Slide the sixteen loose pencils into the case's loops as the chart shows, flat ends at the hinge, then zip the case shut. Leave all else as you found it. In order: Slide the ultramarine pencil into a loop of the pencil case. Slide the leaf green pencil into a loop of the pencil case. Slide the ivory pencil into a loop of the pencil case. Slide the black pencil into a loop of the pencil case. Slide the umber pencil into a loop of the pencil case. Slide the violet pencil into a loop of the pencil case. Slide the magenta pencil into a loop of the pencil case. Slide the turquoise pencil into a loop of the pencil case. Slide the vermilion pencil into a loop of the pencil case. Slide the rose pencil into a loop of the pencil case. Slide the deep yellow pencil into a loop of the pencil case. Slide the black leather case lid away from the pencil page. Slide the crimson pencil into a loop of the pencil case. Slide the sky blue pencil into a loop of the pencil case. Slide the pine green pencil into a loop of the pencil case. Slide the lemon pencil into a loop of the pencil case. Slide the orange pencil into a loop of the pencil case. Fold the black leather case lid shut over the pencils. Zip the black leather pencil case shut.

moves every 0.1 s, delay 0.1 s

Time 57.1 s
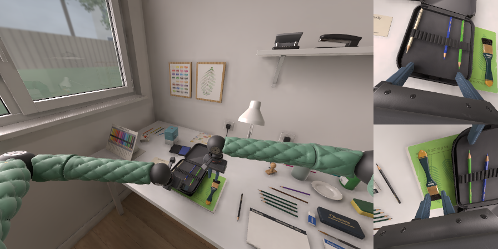C526 R535642374501600503413500550026e648574320 L486650376529583548586500449104e347584336

R548504460
R543505464498499501500
R535505470e526500464
R524506479498500500500e517499476
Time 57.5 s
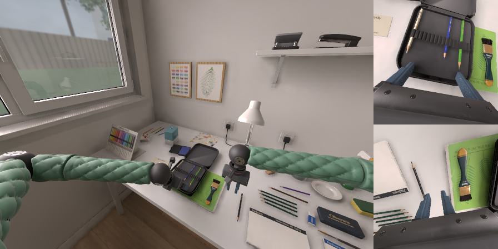C526 R555644358500600501412500548026e666575300 L486650376529583548586500449104e347584336

R514505488
R505503495
R501501498
hold
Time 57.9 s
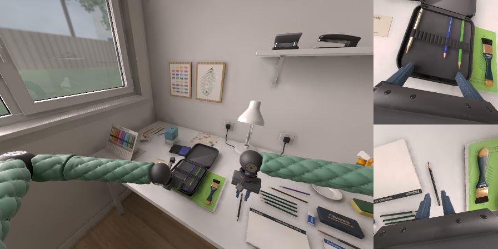C526 R562646352500600499412500548026e671574292 L486650376529583548586500449104e347584336

hold
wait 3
R499499500
hold
R499499500
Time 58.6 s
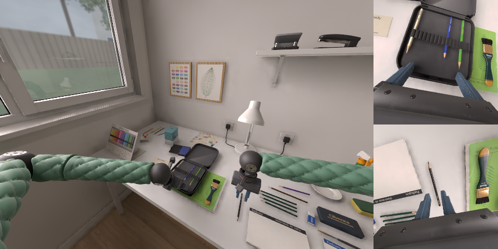C526 R562646352500600499412500548026e671575292 L486650376529583548586500449104e347584336

hold
hold
R503504505
R507509511
R512517519501499500500
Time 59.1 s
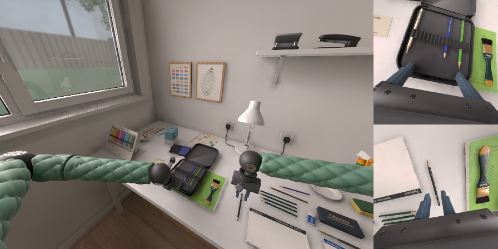C526 R563648354500600499412500548026e671575293 L486650376529583548586500449104e347584336

R514521523
R512523518
R507521511
R502515504
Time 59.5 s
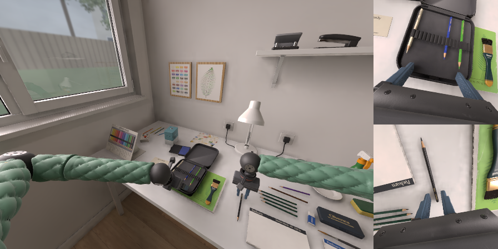C526 R568657362500600499412500547026e670578292 L486650376529583548586500449104e347584336

R500508501
hold
hold
R500499499500500500474
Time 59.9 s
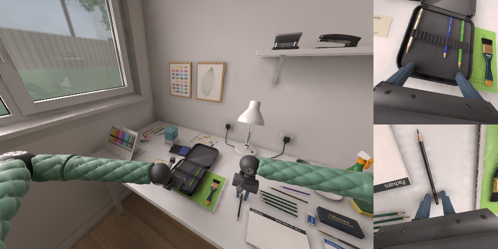C526 R568660362500600500412500548026e670580293 L486650376529583548586500449104e347584336

hold
hold
hold
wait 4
R499491499e499494503
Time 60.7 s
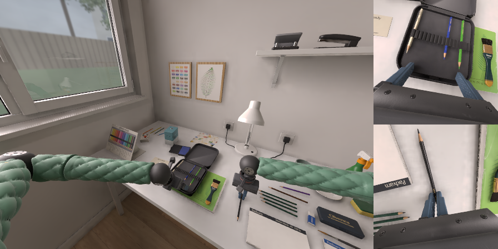C526 R568660362500600500412500548007e670580293 L486650376529583548586500449104e347584336

R498481501
R496468507501500500500
R491462514501500499500
R482465527502501498500
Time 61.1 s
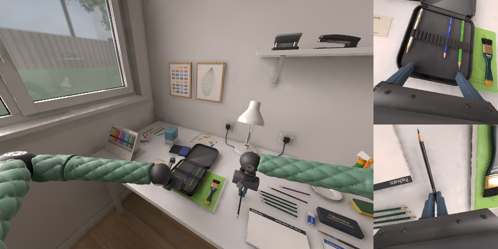C526 R567654363500600500412500547007e670577293 L486650376529583548586500449104e347584336

R475475540504501498500
R470483548505501498500e466495543
R468488551505501497500e463495544
R467490551505501497500e460496543
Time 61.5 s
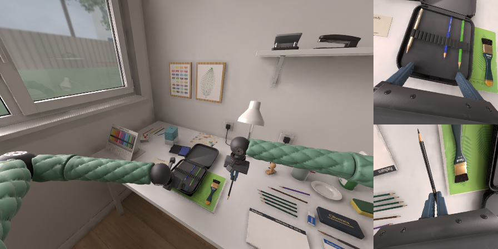C526 R558642379502600505413500549007e660573307 L486650376529583548586500449104e347584336

R467490552505502497500e458498541
R467490553506502498500e456498539
R468492551506501498500e457498535
R472499544505501498500
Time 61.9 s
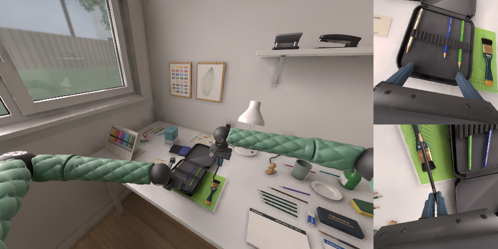C526 R544639401507599511414500551007e644571324 L486650376529583548586500449104e347584336

R479508534504501498500
R488515522
R495516510
R500511502501500500500
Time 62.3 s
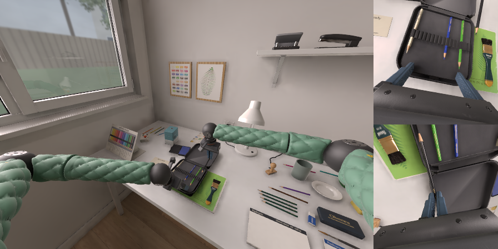C526 R535641417510598516414500552007e630572333 L486650375529583549586500449104e347584335

R501504499
hold
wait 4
R502499499
hold
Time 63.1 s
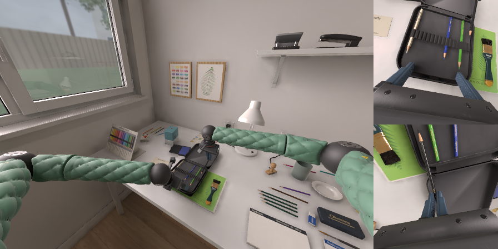C526 R534644417510598516414500552007e630573334 L486650375529582549586500449104e347584335

hold
hold
R499501497
R497504494
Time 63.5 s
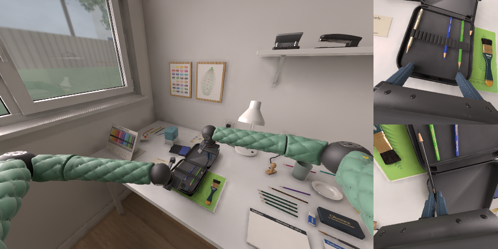C526 R534644417510598516414500552007e630573334 L486650375529582549586500449104e347584335

R495505491
R494502488
R493500487
R493499487
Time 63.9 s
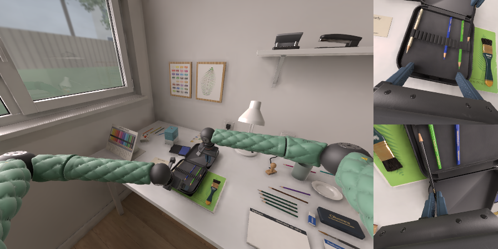C526 R532646413510598516414500552007e630575333 L486650375529582549586500449104e347584335

R494499489
R495499489
R495499489
R494499488
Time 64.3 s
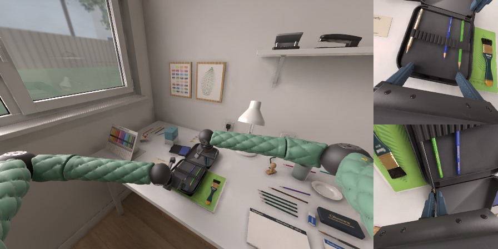C526 R529646409510598517414500552007e630575333 L486650375529583549586500449104e347584335

R493499487
R493499488
R493500488
R493501488498500501500
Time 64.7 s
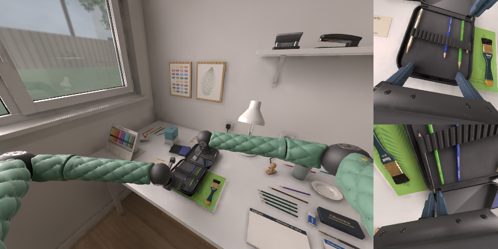C526 R527646405510598517414500552007e630575333 L486650375529583548586500448104e347584335

R493503487497500502500
R494505487496500503500
R494506487495500503500
R493505488495500503500
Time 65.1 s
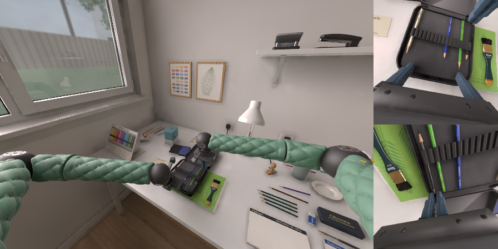C526 R525648401508599513415500552007e630577333 L486650375529583548586500448104e347584335

R493503488496499503500
R493501488497499502500
R495500490
hold
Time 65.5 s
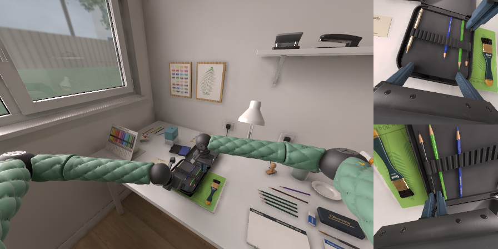C526 R522649397505600508414500551007e630580333 L486650375529583548585500448104e347584335

hold
hold
R501499499500500500500
hold
hold
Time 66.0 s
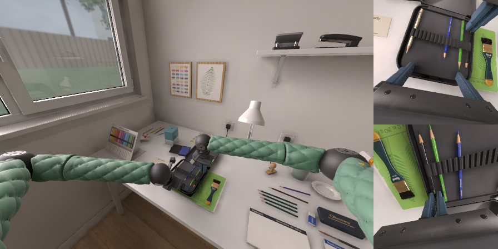C526 R522650396505600508414500551007e630580333 L486650375529583548585500448104e347584335

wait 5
R501499499500500500510
R501499499500500500509
hold
hold
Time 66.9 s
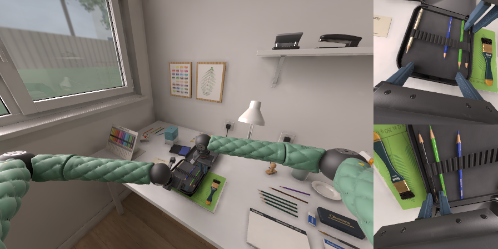C526 R522650396505600507414500551017e630580333 L486650375529583548585500448104e347584335

R500497499
R500488499
R500479498500501500510
R500471495500504500500
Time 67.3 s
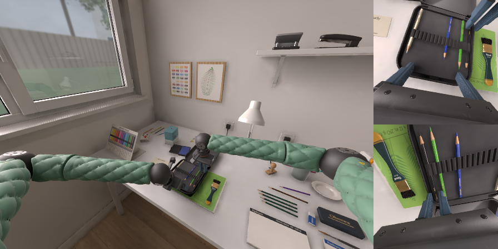C526 R522647396505600507414500552016e630579333 L486650375529583548585500448104e347584335

R500471491500509500500
R501482485500517500500
R501494479500524501500
R501503473499530501500e505507496
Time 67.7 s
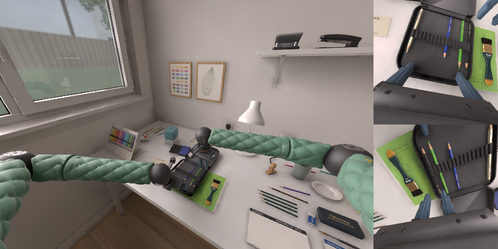C526 R522638392506600507425500567026e631575333 L486650376529583548585500448104e347584335

R502507469499535501500
R503509468499537500500
R504509469499538500500
R507508470500538501500
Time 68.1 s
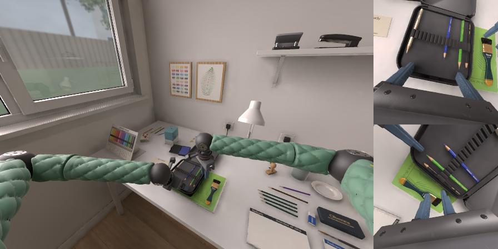C526 R522641379507600502468500595026e634579330 L486650376529583548585500448104e347584335

R510507473500537501500
R515507476500537501500e515512486
R519507477500538501500
R523505479500538501500
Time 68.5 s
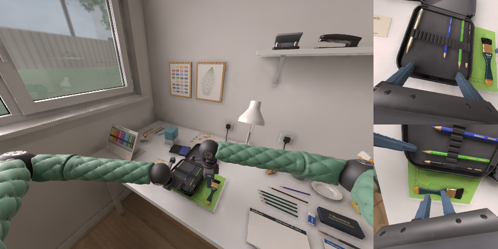C526 R527644368506600499523499597026e640585325 L486650376529583548585500448104e347584335

R526504481500538501500
R530503485500538501500
R533503487500537500500e527506472
R537503489500537500500e528501470
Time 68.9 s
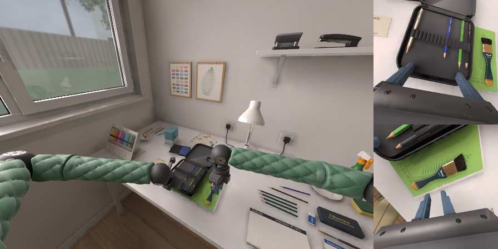C526 R539646361503600497572500570026e651590314 L486650376529583548585500448104e347584336

R541502491500537500500
R546501493500537501500
R549500495501537500500
R551500497501537500500
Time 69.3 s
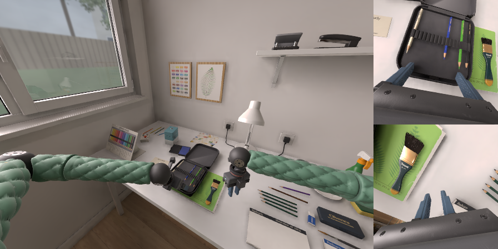C526 R557648357501600496598500522026e664590299 L486650376529583548585500448104e347584336

R554500499501538500500
R555499500501537500500e524491460
R556499500500538500500e523489460
R556498500500538499500
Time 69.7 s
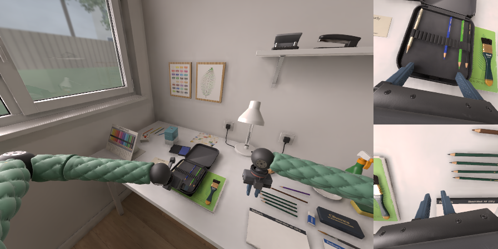C526 R580648357499600497594500466026e676588280 L486650376529583548585500448104e346584336

R555499499501537499500
R554498499501537499500
R554499499500537499500
R552498500500537499500
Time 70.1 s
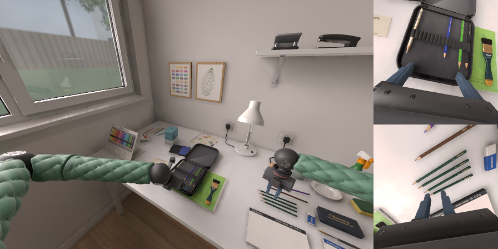C525 R603648357498600499562500421026e684583263 L486650376529583548586500448104e346584336

R551497499501537499500e510489471
R551496498501538499500e508488474
R549496497500538499500
R544495496500537499500
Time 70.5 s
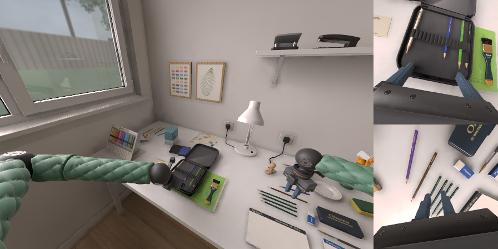C525 R626647357499600500510500401026e688579249 L486650376529583548586500448104e346584336

R540494495500536499500
R535494495500533499500
R528495495500529499500
R519499496500521499500
